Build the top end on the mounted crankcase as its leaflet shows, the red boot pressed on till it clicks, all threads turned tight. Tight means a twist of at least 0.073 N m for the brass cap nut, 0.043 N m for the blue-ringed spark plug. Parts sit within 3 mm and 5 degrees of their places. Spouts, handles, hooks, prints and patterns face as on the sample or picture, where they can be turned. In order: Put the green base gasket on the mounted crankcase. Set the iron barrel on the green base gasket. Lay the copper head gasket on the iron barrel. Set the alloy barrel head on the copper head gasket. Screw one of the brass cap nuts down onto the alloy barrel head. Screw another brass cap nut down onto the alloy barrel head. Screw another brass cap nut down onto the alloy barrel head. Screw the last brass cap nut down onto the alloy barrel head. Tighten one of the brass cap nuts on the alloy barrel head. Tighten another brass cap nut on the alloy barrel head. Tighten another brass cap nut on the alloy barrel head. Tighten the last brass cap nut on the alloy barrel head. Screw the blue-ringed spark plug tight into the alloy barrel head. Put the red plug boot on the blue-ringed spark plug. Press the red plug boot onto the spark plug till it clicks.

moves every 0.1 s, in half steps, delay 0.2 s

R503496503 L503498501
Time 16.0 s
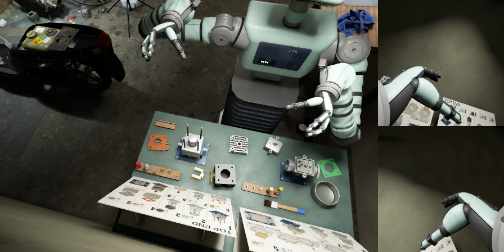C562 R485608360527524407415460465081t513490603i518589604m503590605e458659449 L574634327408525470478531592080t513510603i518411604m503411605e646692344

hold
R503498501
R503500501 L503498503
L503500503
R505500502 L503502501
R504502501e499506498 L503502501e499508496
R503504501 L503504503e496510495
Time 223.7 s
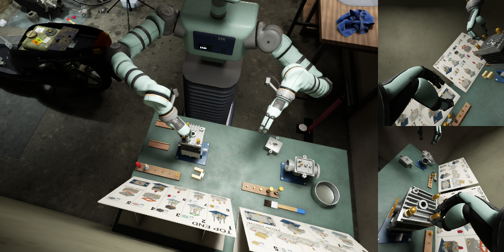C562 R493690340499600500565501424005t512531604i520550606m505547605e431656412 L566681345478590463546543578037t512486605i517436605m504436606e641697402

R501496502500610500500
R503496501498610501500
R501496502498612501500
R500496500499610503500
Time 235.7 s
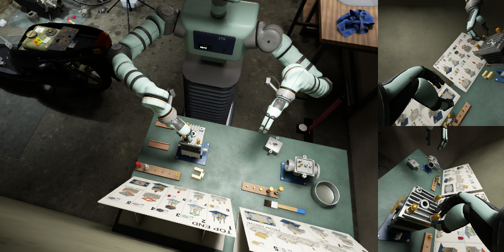C562 R493690340499600500580501440014t513526604i520553605m505553605e434660410 L566681345478590463546543578037t512486605i517436605m504436606e641697402

R499498504498552501500t500501500m500495500
R496496506501598502500t500500499m500495500
R496496506500608500500t501504499i500498500m500499500
R499496504498610501500t501508498i500495499m500497498
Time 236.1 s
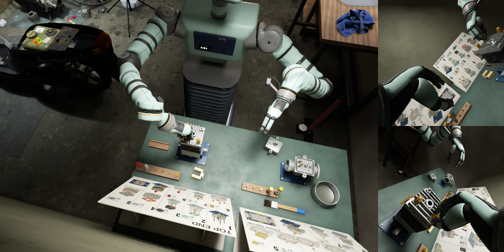C562 R494690340500600500598500479008t513528605i520550605m505547605e438664407 L567682345477590463546543578037t512486605i517436605m504436606e641697402

R501496504498610501500t501512496i499493498m499495496
R501496504499610498500t501512496i499494498m499494496
R501496502499610498500t502512496
R501496502498610501500
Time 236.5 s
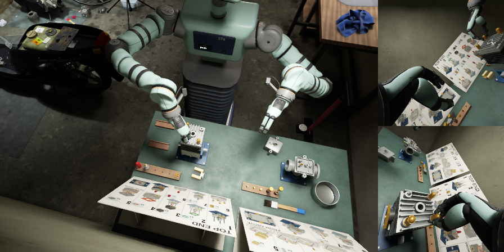C562 R493690340499600501552501415006t512530604i520550605m506547606e431653413 L566681345478590463546543578037t512486605i517436605m504436606e641697402

R501496502499610503500t503512496m500495498
R500496500499610503500
R500496500499610503500
R498496501499610503500e626476484
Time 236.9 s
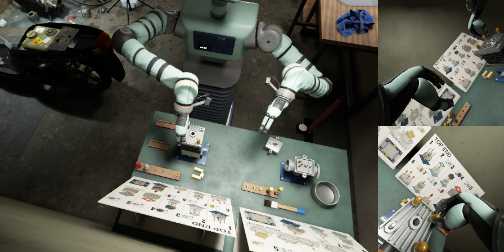C562 R493691340501600501463501407004t511531604i520549605m505546605e444640410 L566681345478590463546543578037t512486605i517436605m504436606e641697402

R497496499499608503500
R497494499499574503500
R497494499499528503500
hold
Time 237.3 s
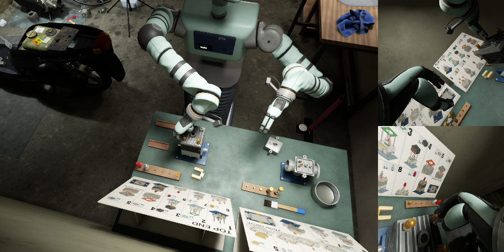C562 R494691340500600501407501464004t511530604i520549605m505545605e470635407 L567681345478590463546543578037t512486605i517436605m504436606e641697402

Rt505513496
hold
R499498503500500500500
hold
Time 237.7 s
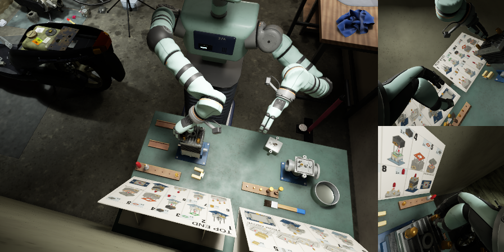C562 R494690340500600501403500476004t511530604i520549605m505546605e474636407 L566681345478590463546543578037t512486605i517436605m504436606e640697402

hold
hold
Rt503507498i499496499m500497499
Rt500501500i500499500m500499500
Rt500499500i500501500m500501500
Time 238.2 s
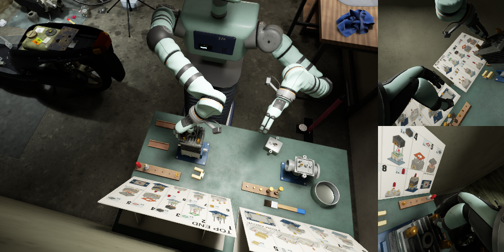C562 R494691341500600501403500476004t512531604i520549605m505546605e474635407 L567681345478590463546543578037t512486605i517436605m504436606e640697402

Rt500499500i500502500m500502500
Rt500498500i500503500m500502500
Rt501498500i500503500m500503500
Rt501494500i500506500m500509500
Ri500504500
Rt501496500i500502500
hold
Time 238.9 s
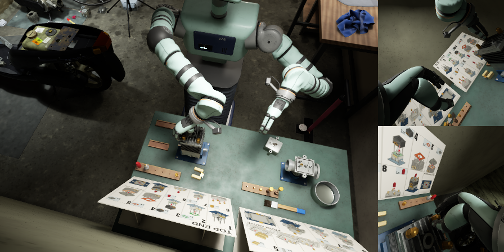C562 R494691340500600501403500476016t512525605i520555605m505553606e474635407 L567681345478590463546543578037t512486605i517436605m504436606e641697402

hold
Rm501500500
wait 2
R496496501500456500500
R496496501500410500500
R495496504499392498500
